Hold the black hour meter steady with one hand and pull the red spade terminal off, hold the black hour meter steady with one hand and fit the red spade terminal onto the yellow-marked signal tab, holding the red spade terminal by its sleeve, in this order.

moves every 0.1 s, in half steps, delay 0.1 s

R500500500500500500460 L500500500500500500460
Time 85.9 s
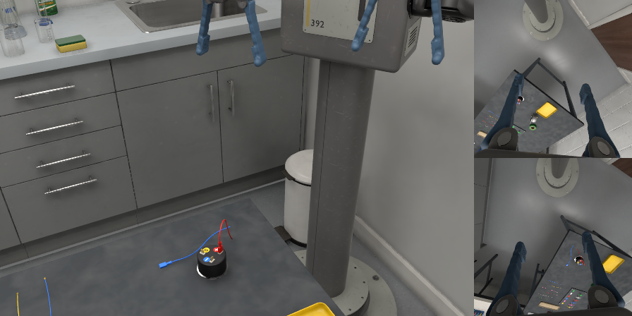C533 R497594485500600500587500450124e438540544 L571581451500600500587500450124e647544432

R498504495497498501460 L494504498500492500460
R496510488495496502460 L486510492503480499460
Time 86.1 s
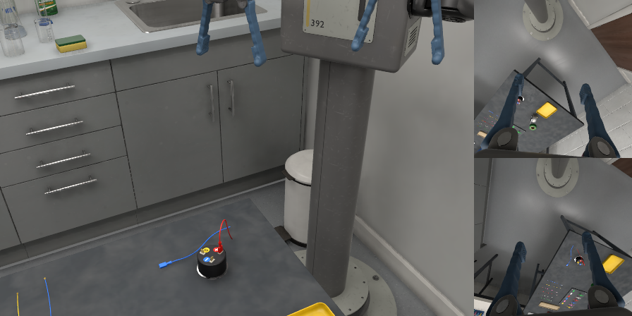C533 R497594485500600500587500450124e438540544 L571581451500600500587500450124e647544432

R494520476492492503500 L473518486503466499500
R491526469489488507460 L462526481504452500460
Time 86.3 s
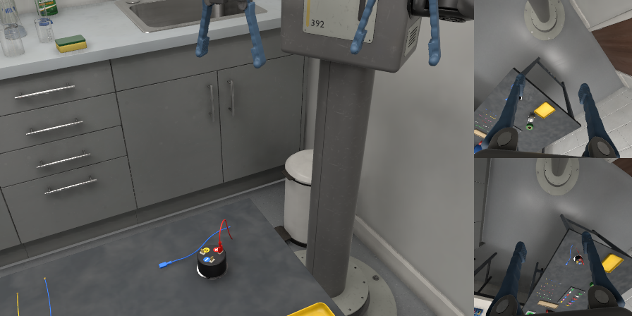C533 R496595484499600498587500452115e438540544 L569582451500600501590500457108e646544431

R487530461486486508461 L453530478504442500460
R486532458486484508500 L445534475506436500460
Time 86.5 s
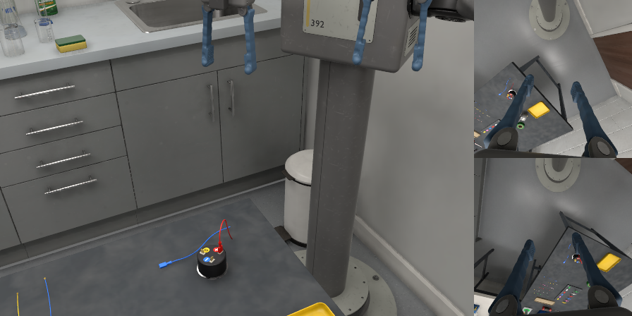C533 R496598481497600495589500455084e438541543 L566585449501600502596500472084e643546430

R485536454485484507500 L440536471506432500460
R484536453485484507500 L437536470506430500460
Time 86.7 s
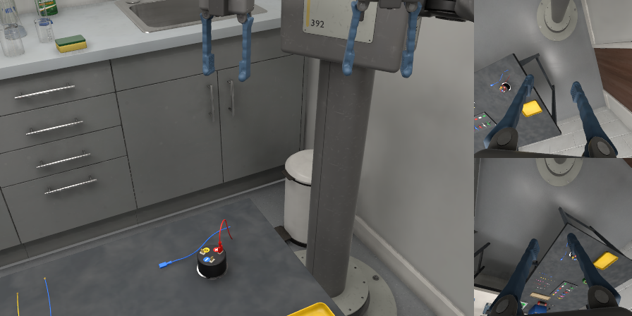C533 R494601477495599491591501460064e438542542 L561588446500600505600500492077e639548428

R483536455483484506500 L435536469506430502470
R483534455483484506500 L434536471506432502500e450544485
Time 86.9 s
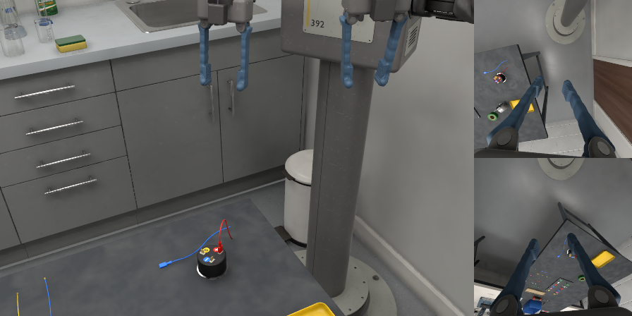C533 R493604473494599486593501464064e438544541 L555591444499600507599500514038e635551427

R483536455483484506500 L434536471505432504500e452548486
R484536453483484504500 L433536468505430504500e453548489
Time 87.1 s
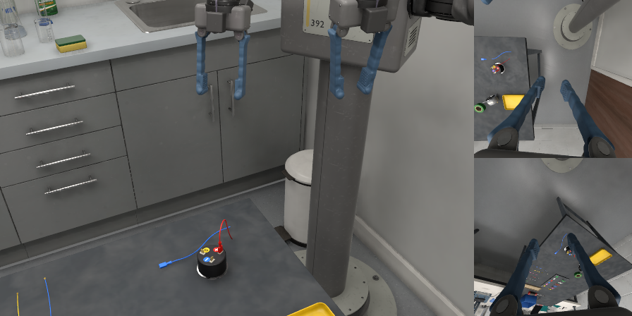C533 R491607469493598480595501469064e437546541 L549594441498600508594499535036e630555425

R484536453483484504500 L431536467503430503500e454546491
R483534455483486504500 L430536469503430503500
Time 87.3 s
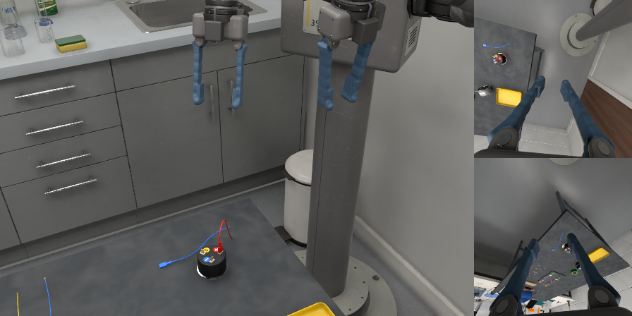C533 R490611464492597475597501474064e437549541 L543598438495599509584499555036e626559424

R483534455483486504500 L430536469502430505500
R483534455483486504500 L431534467503430508500
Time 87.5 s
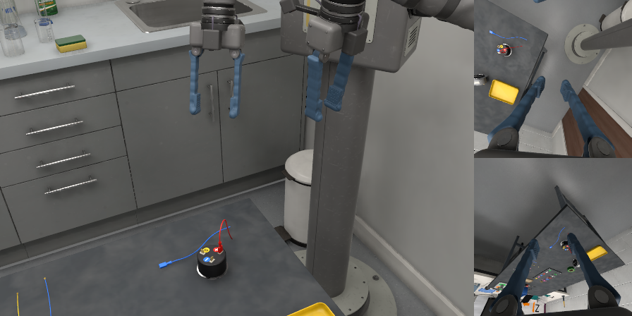C533 R488614460492595470598501478064e436551540 L536601435492599509570499572036e621563424

R484536453484484503500 L431536467503430508500
R484534453482484502500 L431536467502430507500
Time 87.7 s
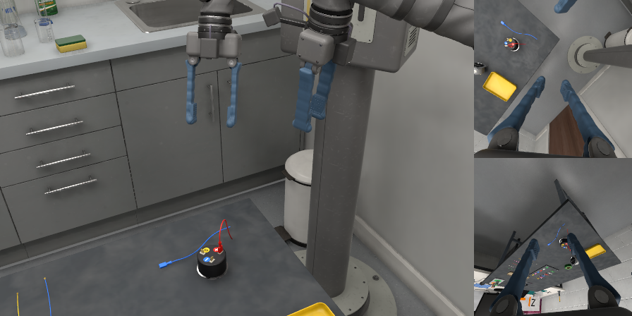C533 R487617456492593465598502483064e435554541 L530604432489599508552499585036e617567423

R483534455482484502500 L433536468500430506500
R483534455482484502500 L435534469499430508500e455548506
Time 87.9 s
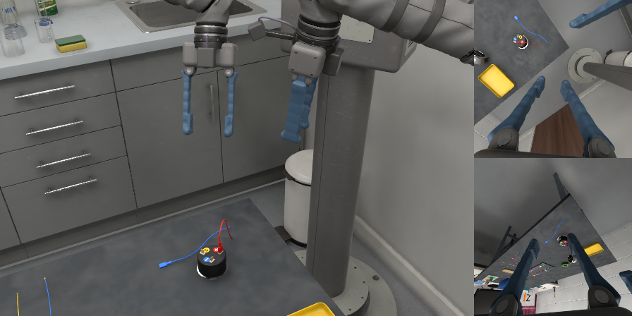C533 R485620452494592460599501488064e435557541 L524607430486599506533499595036e613570423

R485536456482484502500 L437536468499430508500
R485536454483484500500 L437538468499430508500
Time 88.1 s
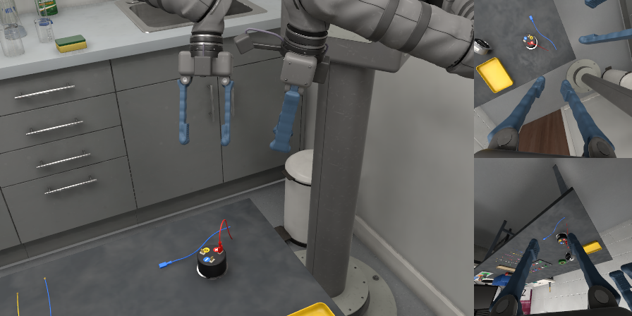C533 R484623448495589455600501493064e434561541 L518610427483598502511500599036e609574424

R485534454481484499500 L439536468497430507500e459524508
R485534454481484499500 L443536470497430507500e463508507
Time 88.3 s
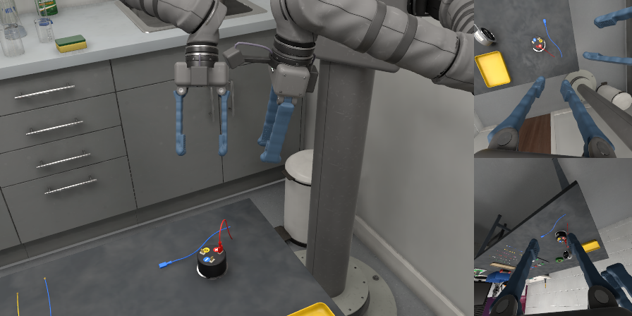C533 R482627443498587451600501498064e433564542 L512614424480598498489499599036e604578425

R487536455481484499500 L447536471497430507500e463498507
R487536455481484499500 L449536470495430507500e463490507
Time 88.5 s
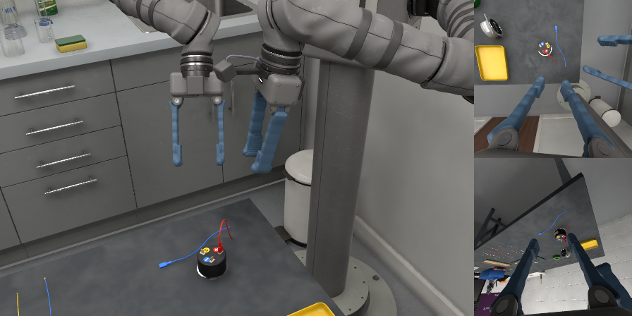C533 R481630439501584446600501503064e433568543 L507617421480598493467500595036e601579426

R487536455481482499500 L451536471495430507500e460486509
R489534455480482497500 L455536472495430507500e457482512
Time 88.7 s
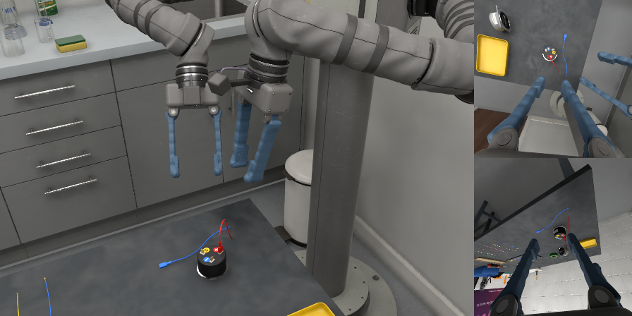C533 R480633435504581441600501508064e432572543 L502621418480597488448500585036e597579426

R491534456480482497500 L459536474496430505500e456478513
R492536454478482496500 L464536476494430504500e451480516
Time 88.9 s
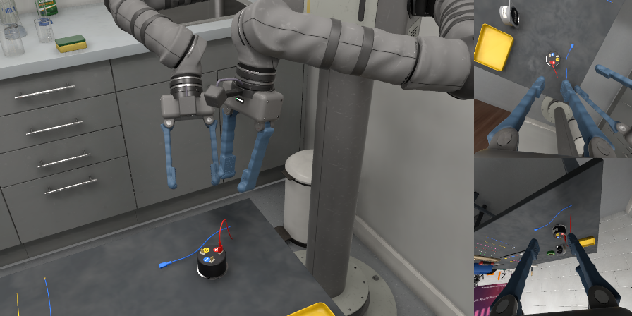C533 R479636431508577437599501514064e432576544 L498624416482597482430500572036e593577427

R494538455478480496500e503536503 L468536477494430504500e451480518
R498538454479480494500e503522497 L474538479492430503500e447480521
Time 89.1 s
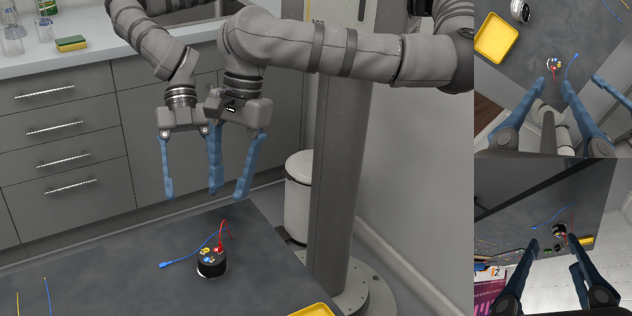C533 R478640427513573433598501519064e432580544 L495627414486596477416500555036e589575429

R502536456479480494500e506514489 L478538479492430503500e447486523
R504536456478480491500e508508484 L482538480492430503500e443488526
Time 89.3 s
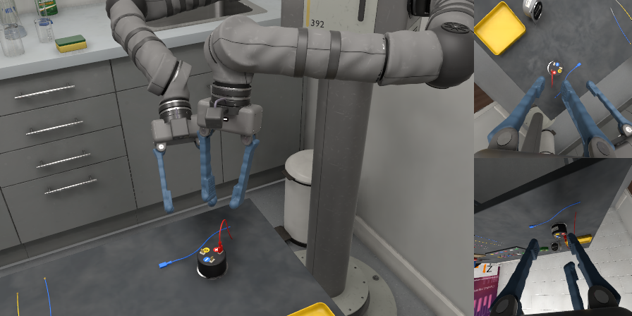C533 R478643423518569430597501526064e433583544 L493631412490596473406500535036e584573431

R506534462479480492500e509486476 L489534483493438502500e450494526
R514528469482482491500e514450458 L494528487494448500500e457498522
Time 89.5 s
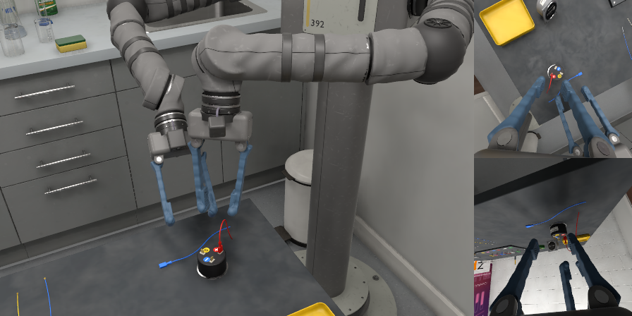C533 R478647419525563427595500532064e433584543 L491634410496595469401500514036e579572433

R510520474485486494500e525408439 L497522490496458500500e464498521
R500514478489492496500e532402433 L498520493496466500500e472494517
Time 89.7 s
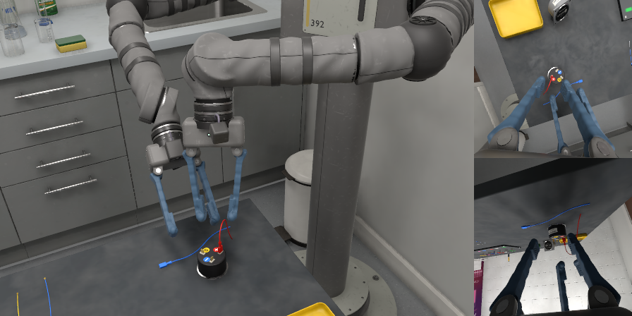C533 R480649416531559425593500537064e434580539 L491637409501594467400500498036e574572435

R493508485491494496500e535416441 L500516496497474501500e478494513
R498504495 L501510498498484499500
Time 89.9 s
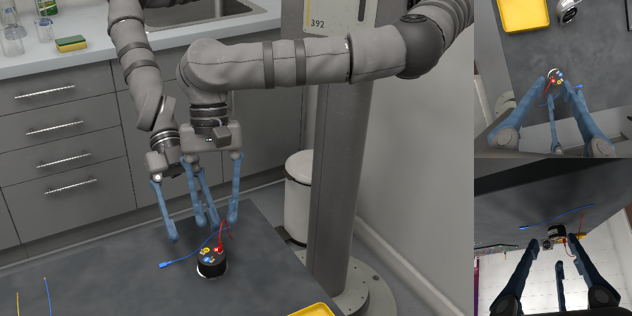C533 R480651414533556423592500539064e437571533 L491639408504594466401500488036e571572437

hold
hold
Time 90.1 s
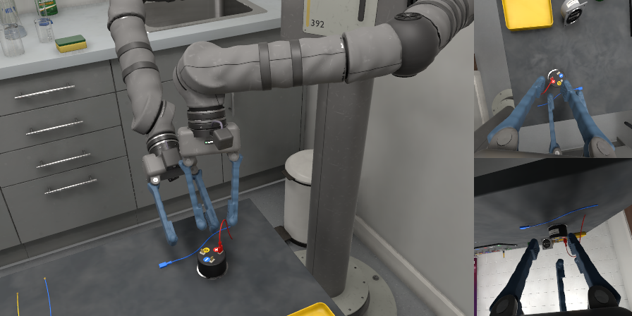C533 R480651414534554423591500541064e440566529 L491639408506594466401500483036e570571438

hold
hold
hold
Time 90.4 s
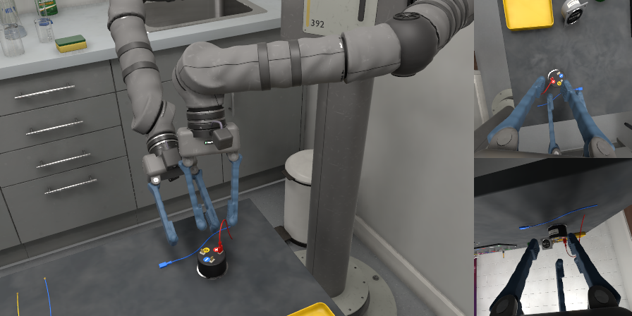C533 R480651414534554423591500541064e440566529 L491639408506594466401500483036e569571438

R511510487502496501500 L500500500500500500490
R520520475503492503500e540482447
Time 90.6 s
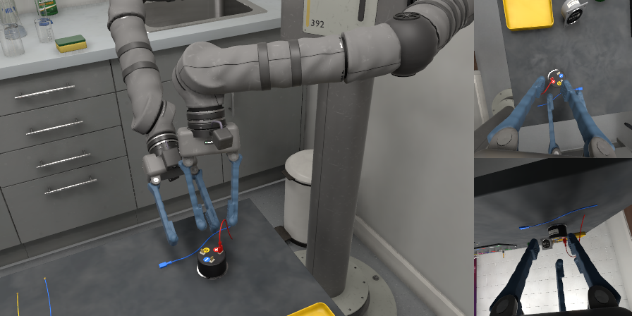C533 R480651414534554423591500541064e440566529 L491639408506594466401500483036e569571438

R529528464505490504500e551486434
R531530465505492504500e551496438
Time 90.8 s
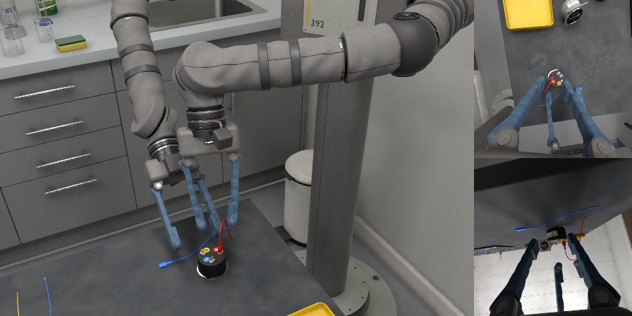C533 R482653411536555425590500544064e443564525 L491639408506594466401500483035e569571438

R530528466506492502500e549502444
R527526469506492502500e543508454
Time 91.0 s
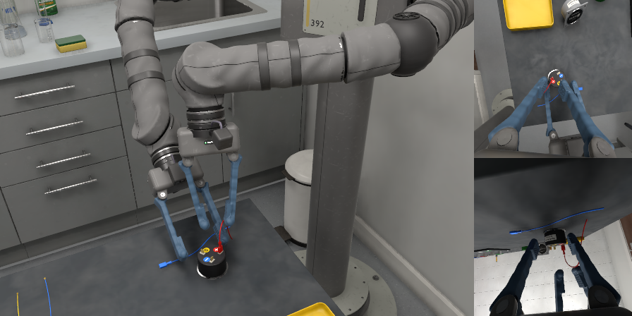C533 R485656408538557427589500546064e448564519 L491639408506594466401500483026e569571438

R517520477e531510469
R512514485503496503500e518510481
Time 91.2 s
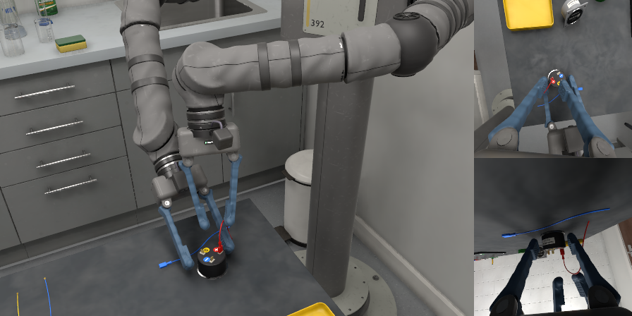C533 R487658405540558429588500548064e452564514 L491639408506594466401500483026e569571438

Re507506492
hold
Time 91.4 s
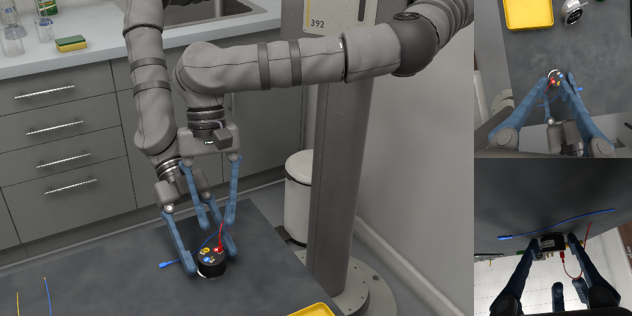C533 R488659404540559430587500549064e454565512 L491639408506594466401500483026e569571438

hold
R500500500500500500460
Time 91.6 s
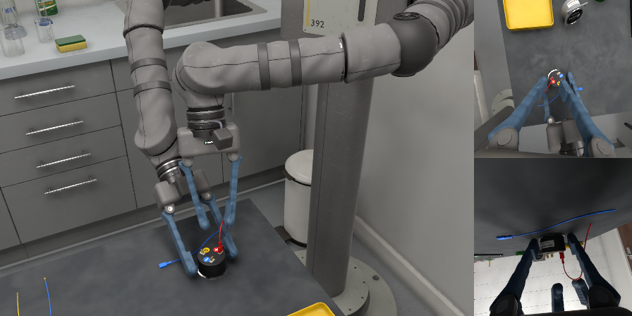C533 R488659404540559430587500549064e454565512 L491639408506594466401500483026e569571438

R500500500500500500460
R500500500500500500460
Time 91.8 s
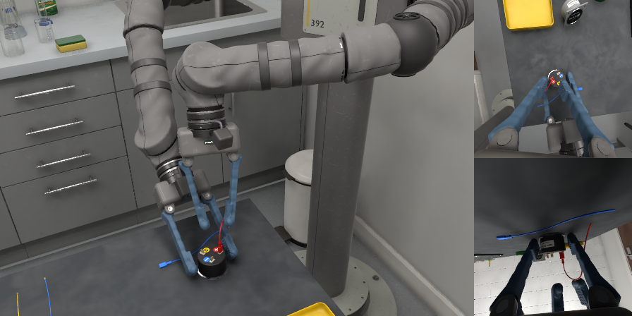C533 R488659404540559430587500549063e454565512 L491639408506594466401500483026e569571438

R500500500500500500460
R500500500500500500490
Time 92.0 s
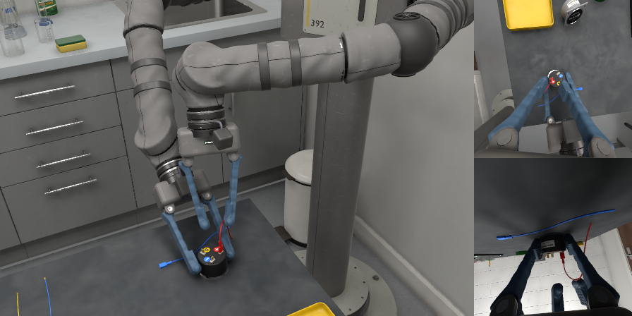C533 R488659404540559430587500549050e454565512 L491639408506594466401500483026e569571438

R500500500500500500490
R500500500500500500490 L500502500
R500506500 L501516496
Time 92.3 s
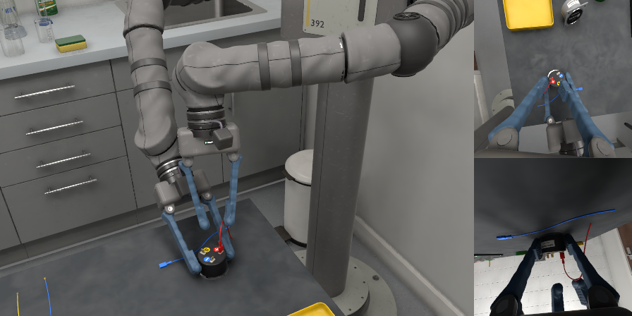C533 R488659404540559430587500549050e454565512 L491639408506594466401500483026e569571438

R499514502 L504532491500498500492
R500522504 L505544487
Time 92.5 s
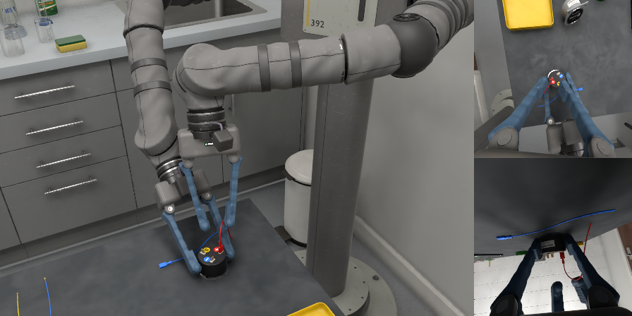C533 R488659404540559430587500549050e454565512 L491641408506594466402500483026e569572438

R500530506 L506548485
R500532506 L505542487
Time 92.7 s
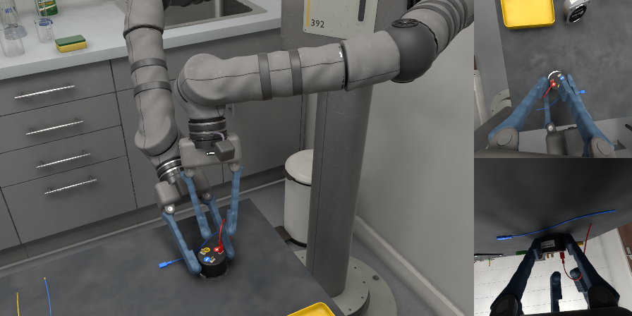C533 R488659404540559430587501549050e454566512 L491645407507594466402500482022e569574438

L502536488
L501520492
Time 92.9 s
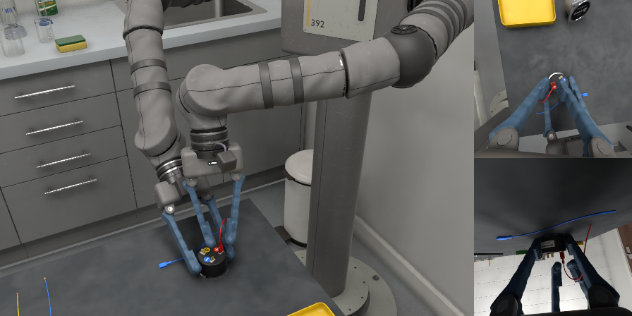C533 R488659404540558429587501550050e454566512 L492649406507594466402500482018e570577438

L500512496
hold
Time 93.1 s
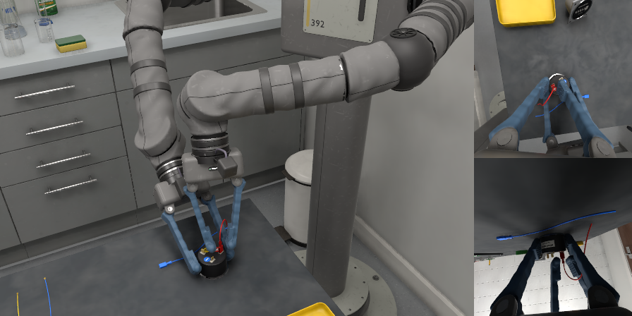C533 R488659404540558429587501550050e453566512 L492650405507594466402500482018e570578438

L499502497
hold
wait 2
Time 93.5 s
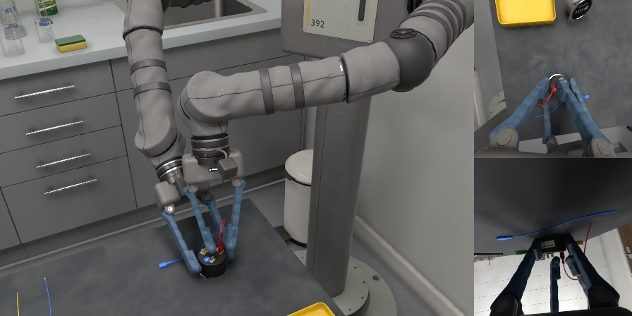C533 R488659404540558429587501550050e453567512 L492651405506594466402500482018e570578438

hold
L497502497
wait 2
